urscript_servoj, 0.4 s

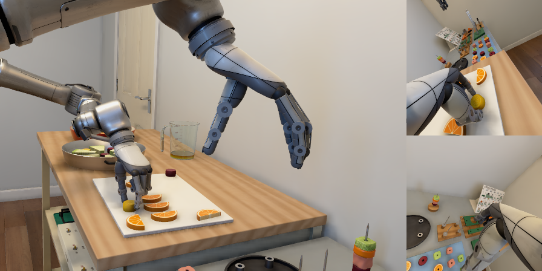R joints -5 95 25 89 -110 83 -139, 502 -663 272, 0 0 -100, 71 -71 0, 104, tips 9 -10 133, 25 112 135, 7 113 135, -11 113 131. L joints 71 18 -80 109 48 -57 39, 483 -209 33, 0 0 -100, -31 95 0, 23, tips 14 -24 134, 16 -78 135, 7 -47 80, -11 -44 71. Torso joints 714. Base. Camera 187 -1065 385, 49 85 -19, 87 -49 7
servoj([-0.0786, 1.6547, 0.4376, 1.5495, -1.9265, 1.4479, -2.4197]) # right
rq_move(0) # right
set_thumb([0.009, -0.010, 0.133]) # right
set_index([0.025, 0.112, 0.135]) # right
set_middle([0.007, 0.113, 0.135]) # right
set_ring([-0.011, 0.113, 0.131]) # right
servoj([1.2414, 0.3126, -1.3972, 1.9025, 0.8391, -1.0020, 0.6820]) # left
rq_move(200) # left
set_thumb([0.014, -0.024, 0.134]) # left
set_index([0.016, -0.078, 0.135]) # left
set_middle([0.007, -0.047, 0.080]) # left
set_ring([-0.011, -0.044, 0.071]) # left
set_torso([0.714])
set_base([0.000, 0.000, 0.0000])

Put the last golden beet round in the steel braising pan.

servoj([1.2336, 0.3087, -1.4021, 1.8972, 0.8280, -0.9977, 0.6817]) # left
rq_move(216) # left
set_thumb([0.014, -0.028, 0.134]) # left
set_index([0.016, -0.073, 0.135]) # left
set_middle([0.007, -0.047, 0.079]) # left
set_base([0.000, 0.000, -0.0002])
